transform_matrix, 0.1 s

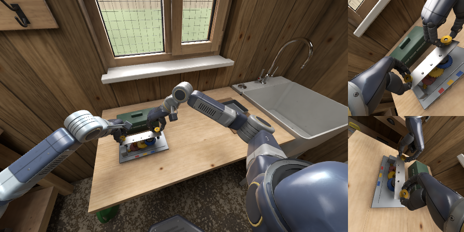R 506 -70 86, -1 0 -100, 39 92 0, 18, tips 15 31 124, 24 65 126, 6 63 124, -9 40 58, -21 40 53. L 506 96 86, -1 0 -100, -97 24 0, 18, tips 13 -29 124, 24 -63 126, 6 -61 125, -10 -40 59, -21 -40 53. Base. Head -18 43. Camera 112 -26 544, 69 -23 -69, -31 -95 0
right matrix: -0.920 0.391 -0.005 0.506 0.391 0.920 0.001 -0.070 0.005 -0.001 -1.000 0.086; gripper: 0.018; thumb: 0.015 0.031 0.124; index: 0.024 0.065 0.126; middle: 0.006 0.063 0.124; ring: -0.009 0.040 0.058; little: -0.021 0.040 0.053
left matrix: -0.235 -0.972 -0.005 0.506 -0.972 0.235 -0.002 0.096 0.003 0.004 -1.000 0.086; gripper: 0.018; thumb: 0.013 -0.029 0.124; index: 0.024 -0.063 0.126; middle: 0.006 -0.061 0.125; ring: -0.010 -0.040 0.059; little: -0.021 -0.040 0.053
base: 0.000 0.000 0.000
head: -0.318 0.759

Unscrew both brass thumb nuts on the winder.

right matrix: -1.000 0.018 0.002 0.506 0.018 1.000 -0.002 -0.070 -0.002 -0.002 -1.000 0.086; gripper: 0.003; thumb: 0.018 0.050 0.117; index: 0.023 0.053 0.122; middle: 0.006 0.056 0.121; ring: -0.010 0.041 0.057; little: -0.021 0.041 0.052
left matrix: 0.163 -0.987 -0.005 0.507 -0.987 -0.163 -0.004 0.095 0.003 0.006 -1.000 0.085; gripper: 0.003; thumb: 0.018 -0.050 0.117; index: 0.022 -0.051 0.122; middle: 0.005 -0.053 0.122; ring: -0.010 -0.041 0.057; little: -0.021 -0.041 0.052
